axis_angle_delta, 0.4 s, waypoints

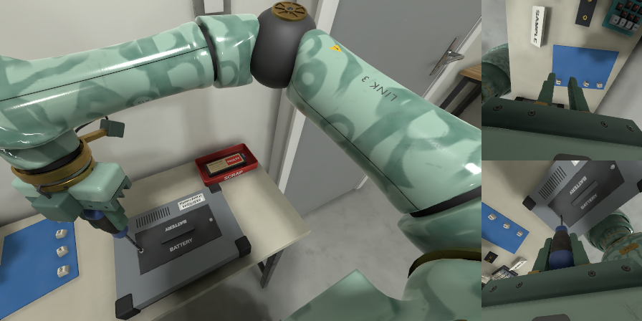R 398 94 197, -3 5 -100, -50 -86 -3, 29. L 443 364 169, 1 -2 -100, 100 0 1, 24. Base. Camera 165 -36 504, 61 -31 -73, -45 -89 0

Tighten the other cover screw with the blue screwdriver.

right position: 0.1 0.1 -0.5; rotation: 0.00 0.02 -1.00 52.9; gripper: 0.0
left position: 0.1 0.0 0.0
base: 0.0 0.0 0.0
